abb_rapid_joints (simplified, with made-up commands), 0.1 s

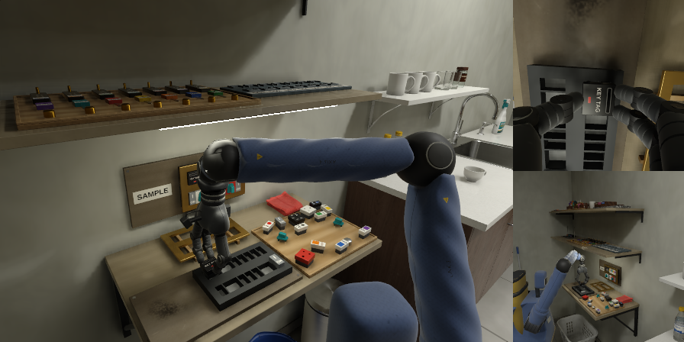R joints 152 4 -95 96 -73 61 164, 462 225 75, -1 6 -100, 89 46 2, 39, tips 0 -31 176, 15 30 178, -15 30 178. Torso joints 186. Base. Camera -209 233 602, 91 -17 -38, -17 -98 2
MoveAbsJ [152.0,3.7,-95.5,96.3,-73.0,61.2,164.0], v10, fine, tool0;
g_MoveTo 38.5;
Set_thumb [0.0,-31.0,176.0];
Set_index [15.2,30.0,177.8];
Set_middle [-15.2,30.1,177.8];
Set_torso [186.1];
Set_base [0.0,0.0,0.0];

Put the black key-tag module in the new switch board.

MoveAbsJ [149.3,5.9,-93.1,97.7,-71.3,59.5,167.0], v150, fine, tool0;
g_MoveTo 24.0;
Set_thumb [0.0,-15.0,171.2];
Set_index [15.2,16.7,174.6];
Set_middle [-15.2,17.2,174.0];
Set_base [-0.1,0.2,0.0];
